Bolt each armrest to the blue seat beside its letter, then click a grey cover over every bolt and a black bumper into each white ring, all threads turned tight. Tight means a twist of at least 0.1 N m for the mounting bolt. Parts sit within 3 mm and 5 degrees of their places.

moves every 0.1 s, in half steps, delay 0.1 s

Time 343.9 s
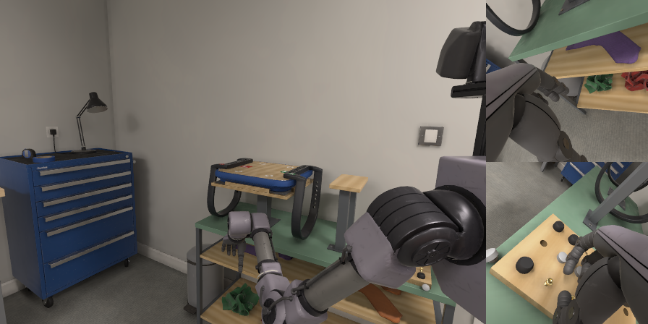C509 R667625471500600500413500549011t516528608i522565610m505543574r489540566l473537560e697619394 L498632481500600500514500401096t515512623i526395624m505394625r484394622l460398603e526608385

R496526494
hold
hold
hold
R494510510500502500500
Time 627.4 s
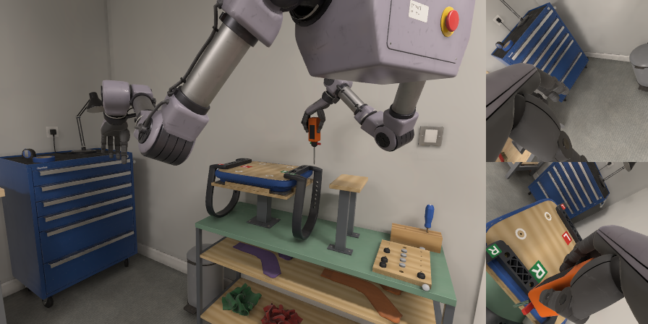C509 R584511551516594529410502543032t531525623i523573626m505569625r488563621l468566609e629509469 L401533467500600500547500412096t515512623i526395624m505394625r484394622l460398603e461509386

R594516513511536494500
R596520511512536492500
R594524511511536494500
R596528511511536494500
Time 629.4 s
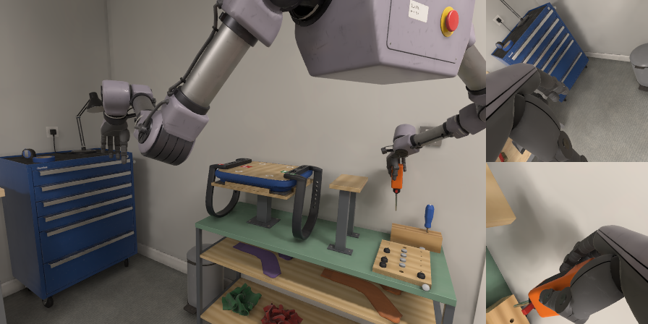C509 R677563540522598501520495598031t531525623i523573626m505569625r488562620l468566609e680485442 L401533467500600500547500412096t515512623i526395624m505394625r484394622l460398603e461509386

R570556497505522515500
R543554499503512510500
R513542501501504503500
R497522503
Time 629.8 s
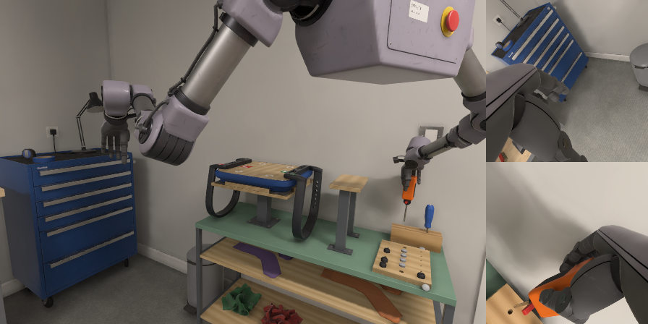C509 R687574540514599501531495595031t531525623i523573626m505569625r488562620l468566609e674493442 L401533467500600500547500412096t515512623i526395624m505394625r484394622l460398603e461509386

hold
hold
hold
hold
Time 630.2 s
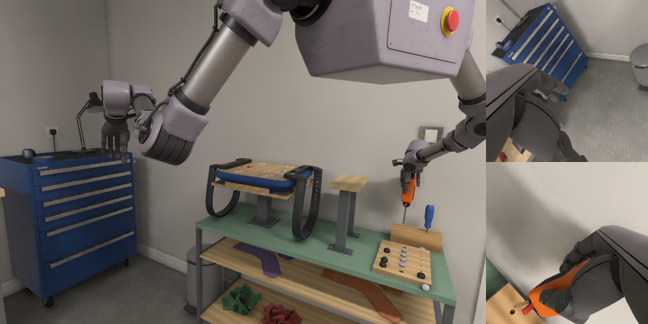C509 R687575540515599501531495595031t531525623i523573626m505569625r488562620l468566609e673495442 L401533467500600500547500412096t515512623i526395624m505394625r484394622l460398603e461509386

hold
R503502499498490499500
R504506500496478499500
R507510498496474499500
R506510500496478499500
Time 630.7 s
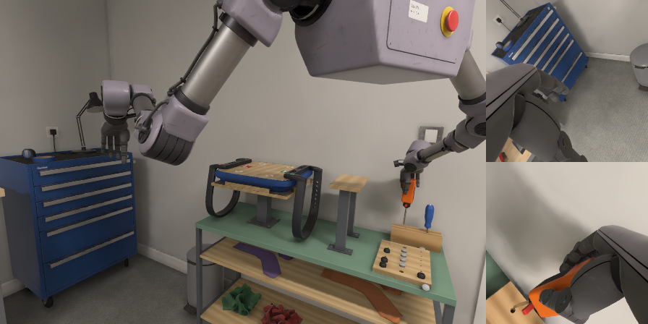C509 R687576540515599501521496598031t531525623i523573626m505569625r488562620l468566609e673494442 L401533467500600500547500412096t515512623i526395624m505394625r484394622l460398603e461509386

R504514500496486499500
R500518500
R498524499
R500528500
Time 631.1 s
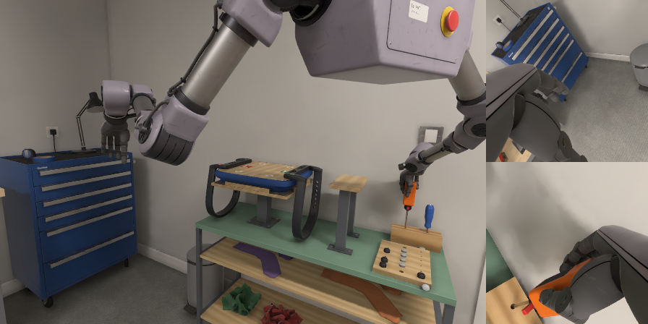C509 R688580539516599500513498599031t531525623i523573626m505569625r488562620l468566609e671497443 L401533467500600500547500412096t515512623i526395624m505394625r484394622l460398603e461509386

R501536503
R502544501
R498544499
R500536500t495543479i498471491r500496498
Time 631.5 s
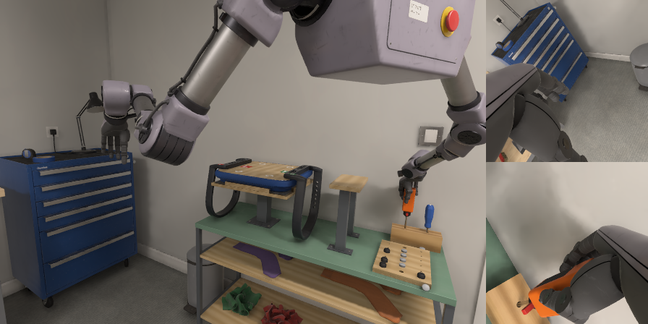C509 R688589539516599500513498599031t531525623i523573626m505569625r488562620l468566609e663503445 L401533467500600500547500412096t515512623i526395624m505394625r484394622l460398603e461509386

R501526503
R500520500
R500508500
hold
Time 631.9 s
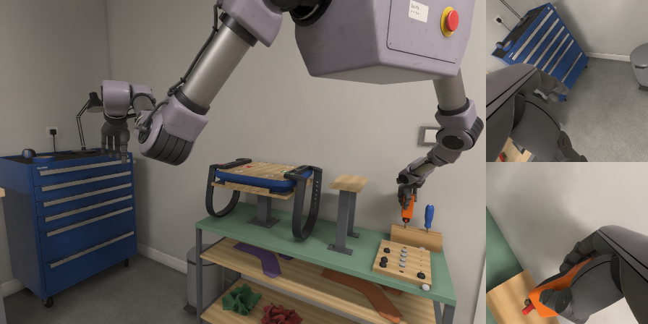C509 R688594539516599500513498599032t531525623i523573626m505569625r488562620l468566609e658506448 L401533467500600500547500412096t515512623i526395624m505394625r484394622l460398603e461509386

hold
R499498502
hold
R500500500t498524493i499485497m500495499r500497499
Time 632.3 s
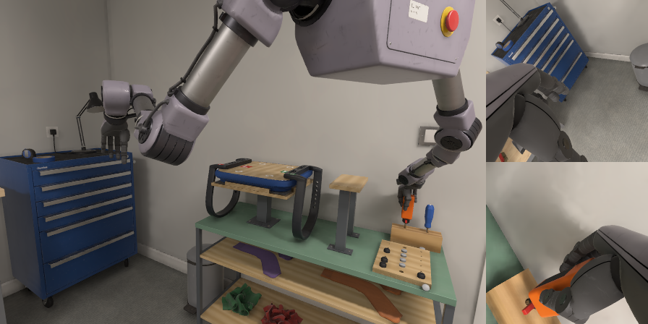C509 R688595540516599500513498599032t531525623i523573626m505569625r488562620l468566609e658506448 L401533467500600500547500412096t515512623i526395624m505394625r484394622l460398603e461509386

Rt499500500i500499500m500499500r500499500
Rt500499500i500501500m500501500r500501500l500501500
hold
Rt500501500i500501500m500501500r500502500l500502500
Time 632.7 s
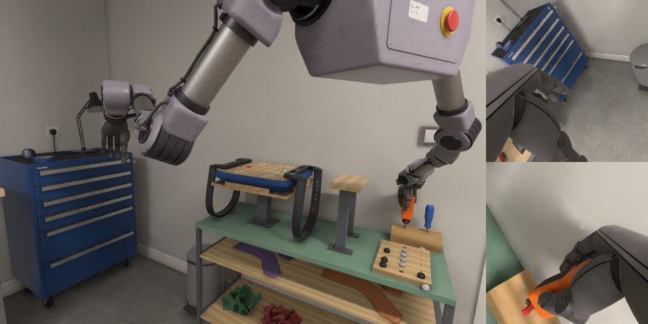C509 R688595539516599500513498599037t532521624i523576626m505571625r488564620l468567609e658506448 L401533467500600500547500412096t515512623i526395624m505394625r484394622l460398603e461509386

Ri500501500m500501500l500502500
Rt499497500i500504500m500505500r500505500l499505500
Rt494491500i501507499m500509500r499511501l498510500
Rt487489500i501508499m500511500r499514501l498511500
Rt488492501m500508500r499513501l498509500
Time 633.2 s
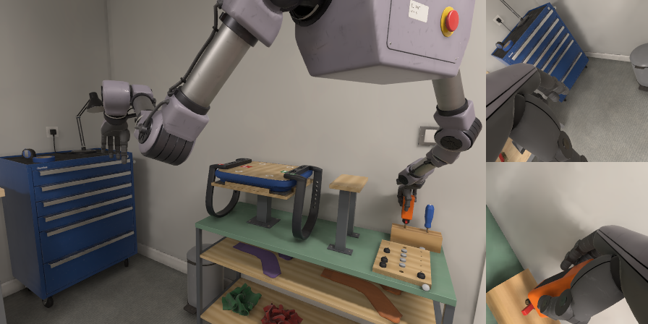C509 R688594540516599500513498599052t526514624i524582625m505579625r487574621l466577609e658506448 L401533467500600500547500412096t515512623i526395624m505394625r484394622l460398603e461509386

Rt491497501i500502500l499506500
Rt495499500i500499500m500501500
Ri500498500m500499500
Rt498500500i500498500
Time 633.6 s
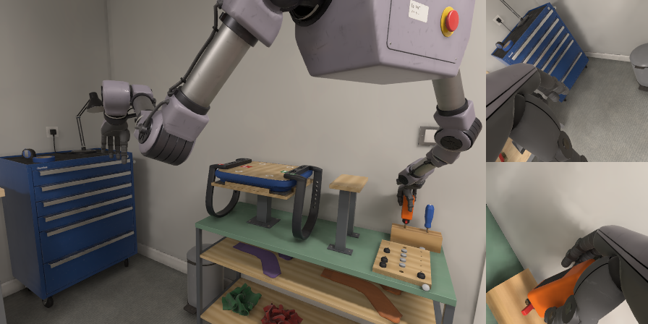C509 R688594539516599500513498599057t516511624i524583625m505583625r486582621l464583609e658506448 L401533467500600500547500412096t515512623i526395624m505394625r484394622l460398603e461509386

hold
hold
R500486500
R502470501
R504448501
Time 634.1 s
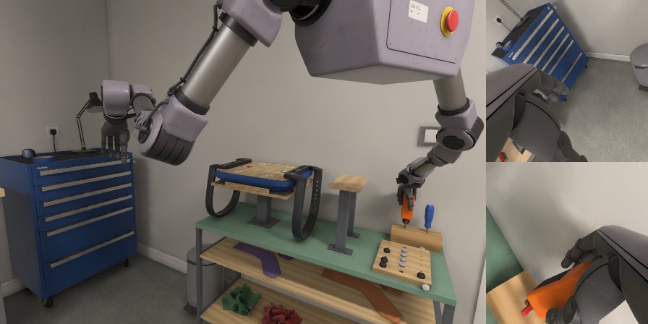C509 R688592540516599500513498599056t515511625i524582625m505582625r486582621l464583609e661504446 L401533467500600500547500412096t515512623i526395624m505394625r484394622l460398603e461509386

R502430501
R497416497
R490412487
R474430468
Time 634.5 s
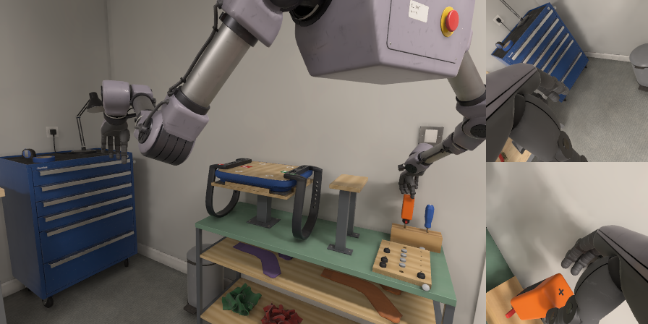C509 R687575539517599500513497599056t515511625i524582625m505582625r486582621l464583609e676491441 L401533467500600500547500412096t515512623i526395624m505394625r484394622l460398603e461509386

R457448449
R456466447
R465474458 L500500500
R481486478
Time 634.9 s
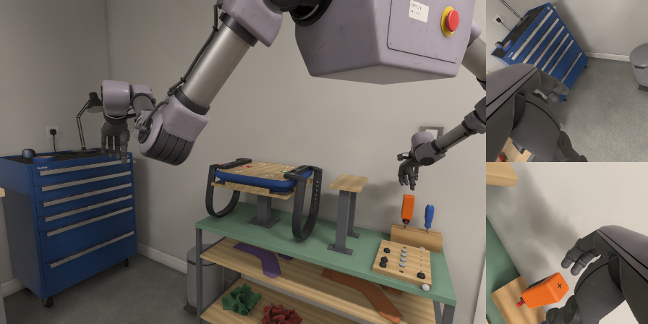C509 R679566529517599500513497599056t515511625i524582625m505582625r486582621l464583609e687472440 L401533467500600500547500412096t515512623i526395624m505394625r484394622l460398603e461509386

R493496491499500502500
hold
hold
hold
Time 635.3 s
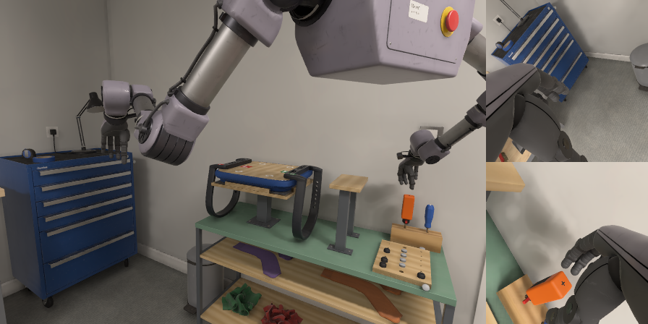C509 R678566528516599500513498599056t515511625i524582625m505582625r486582621l464583609e688469441 L401533467500600500547500412096t515512623i526395624m505394625r484394622l460398603e461509386

Rt500498500i500503501m500495498r500499500
Rt500491501i501511502m500482489r501485495l501493500
Rt500483500i502518500m500469472r502468480l506473493
Rt500480498i502517498m500468461r503461458l508457473
Ri501511498m500481463r501474455l506465456
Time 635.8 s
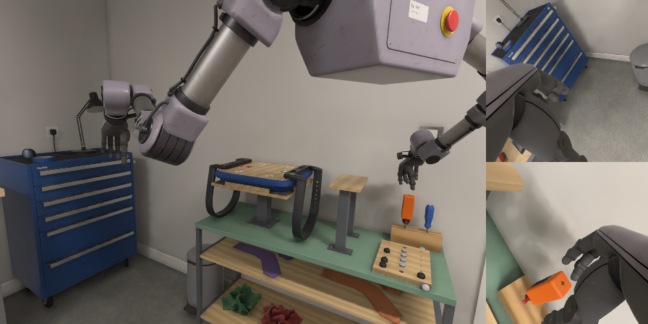C509 R678566528516599500513498599063t515498625i525597626m505556605r488557609l468563606e688469441 L401533467500600500547500412096t515512623i526395624m505394625r484394622l460398603e461509386

Rl503483462
Rl500499480
Rm500500497r500500494l500499493
Rm500500498r500501496l500500496
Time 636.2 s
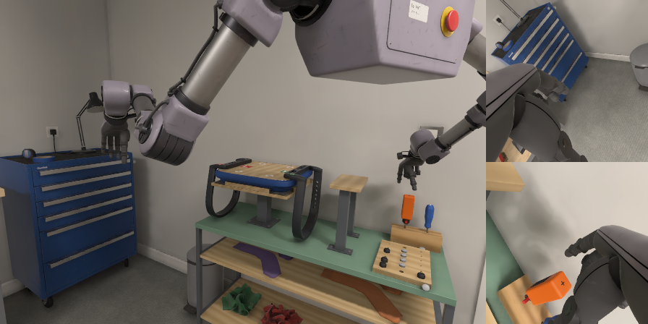C509 R678566528516599500513498599071t515488623i526605625m505543576r489539570l473537563e688469441 L401533467500600500547500412096t515512623i526395624m505394625r484394622l460398603e461509386

Rl500500497
Rl500501498
hold
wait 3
R490506487503496497500t500507501i499496501
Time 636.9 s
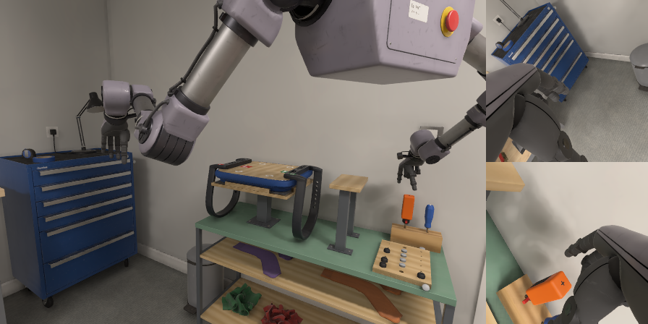C509 R678566528516599500513498599071t515488623i526605625m505543574r489540566l473538560e688469441 L401533467500600500547500412096t515512623i526395624m505394625r484394622l460398603e461509386

R477514472507492494500t500511501i499492501
R459524450509486488500t500513501i499490501
R448530435512480485500t500511498i499490500
R440532421517478485500t500511492i499490496
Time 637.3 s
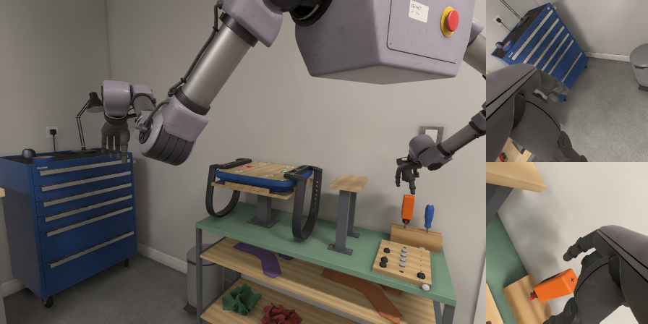C509 R671570519523597508503491600052t515502624i525593626m505543574r489540566l473538560e687477431 L401533467500600500547500412096t515512623i526395624m505394625r484394622l460398603e461509386

R437532413517478483500t500511488i499490492
R433530412517476483500t500510487i499490488
R433528414515478482500t500510491i499491487
R434526415514478482500t500509496i499491492
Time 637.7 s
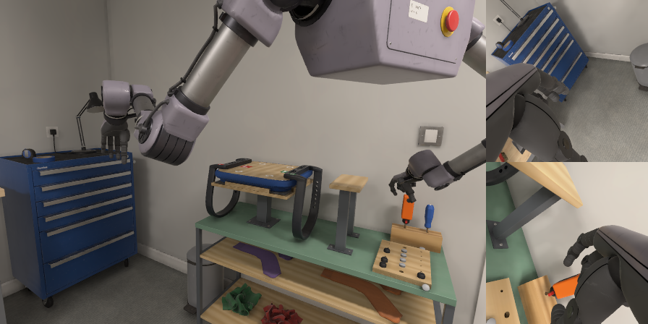C509 R658576501533591525485479597030t515516610i524579613m505543574r489540566l473538560e679489409 L401533467500600500547500412096t515512623i526395624m505394625r484394622l460398603e461509386

R434526415514480482500t500503498i499491496
R433526414512480479500t501503499i500497499
R431526413512480479500t500501500i500499500
R433524418510480480500t501505499i500496498m500500499r500500499l500500499
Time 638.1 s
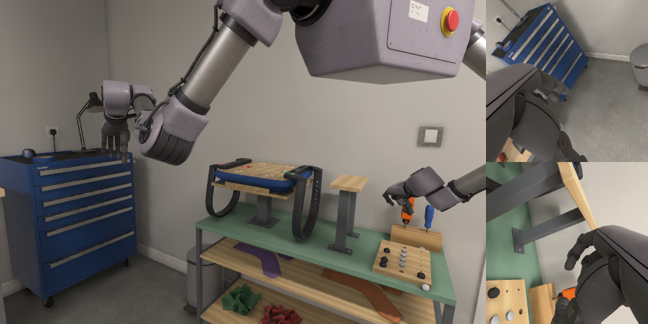C509 R644581483542582538468473591022t516521608i523572610m505543574r489540566l473538560e667497390 L401533467500600500547500412096t515512623i526395624m505394625r484394622l460398603e461509386

R436524422510480480500t500499500i500499500m500500501l500500499
R443520431506484483500t500501500i500498500m500500501
R456516447505488487500t500507499i499493498m500500498r500500498l500500499
R477510470t500500501i500500501m500500499r500500501l500500501
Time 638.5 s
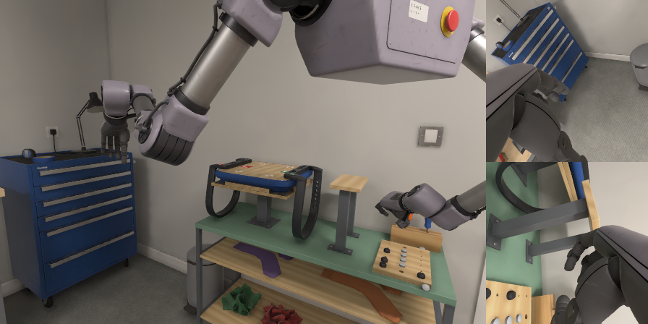C509 R632584469547574548455473585017t516524608i523568609m505543574r489540565l473538559e656499378 L401533467500600500547500412096t515512623i526395624m505394625r484394622l460398603e461509386

Rt500499501i500502501r500500501l500500501
Rm500500501
hold
B501499500
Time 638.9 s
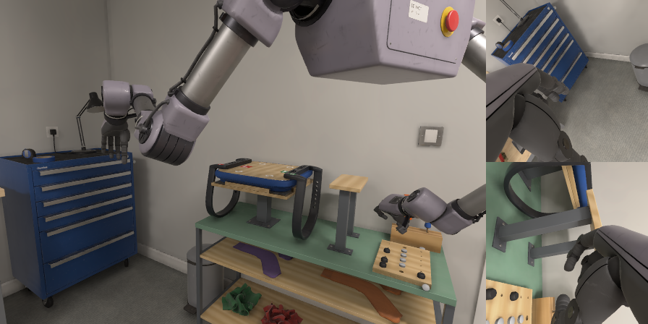C509 R631585468547574549454473585019t516523609i523570610m505543574r489540566l473538560e655499377 L401533467500600500547500412096t515512623i526395624m505394625r484394622l460398603e461509386

R500500500 B500493500
B500482501
B499468501
B498456502
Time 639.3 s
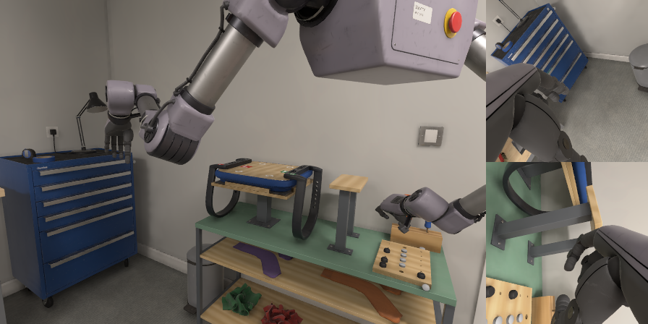C509 R637585471547574549454473585019t516523609i523570610m505543574r489540566l473538560e661499381 L407533469500600500547500412096t515512623i526395624m505394625r484394622l460398603e467509389

B498446502
B498439502
B498437502
B498436502
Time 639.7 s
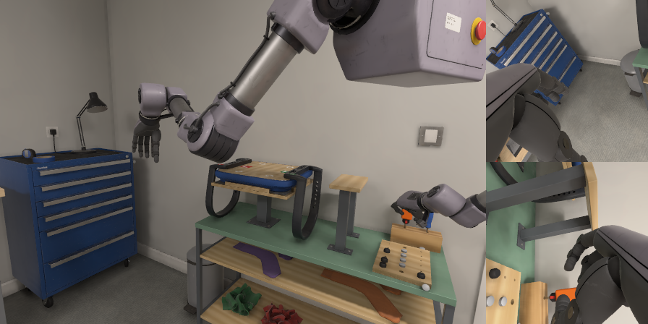C509 R659585483547574549453473584019t516523609i523570610m505543574r489540566l473538560e683499392 L429533480500600500548500412096t515512623i526395624m505394625r484394622l460398603e489509399

B499440502
B499446502
B499454502
B499465501
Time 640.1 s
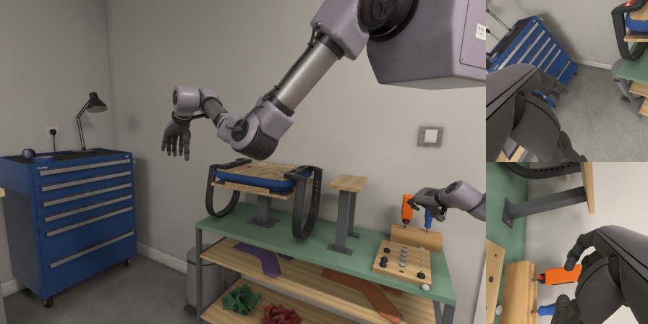C509 R680585494546574550453473584019t516523609i523570610m505543574r489540566l473538560e704499404 L449533489500600500548500412096t515512623i526395624m505394625r484394622l460398603e510509409

B499479501
hold
hold
hold
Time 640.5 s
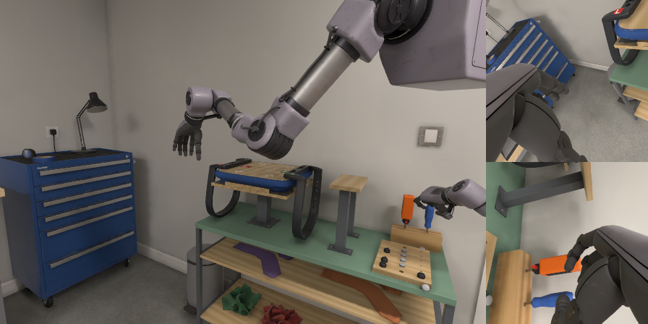C509 R684585496546574549453473584019t516523609i523570610m505543574r489540566l473538560e709499406 L454533491500600500548500412096t515512623i526395624m505394625r484394622l460398603e515509411

hold
hold
hold
hold
R500504500 L500506500
